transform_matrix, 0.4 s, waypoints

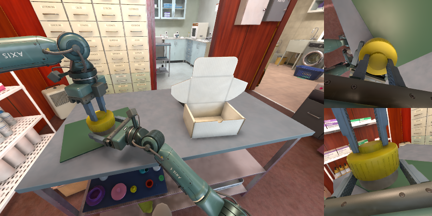R 447 220 97, 38 92 -4, 92 -38 1, 95. L 446 222 159, -1 0 -100, 98 -22 -1, 39. Base. Head 0 34. Camera 118 0 407, 82 0 -57, 0 -100 0
right matrix: 0.011 0.925 0.380 0.447 0.042 -0.380 0.924 0.220 0.999 0.006 -0.043 0.097; gripper: 0.095
left matrix: 0.220 0.975 -0.005 0.446 0.975 -0.220 0.004 0.222 0.003 -0.006 -1.000 0.159; gripper: 0.039
base: 0.000 0.000 0.000
head: 0.000 0.600

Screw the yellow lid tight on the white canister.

right matrix: 0.011 0.925 0.381 0.448 0.042 -0.381 0.924 0.220 0.999 0.006 -0.043 0.097; gripper: 0.071
left gripper: 0.001
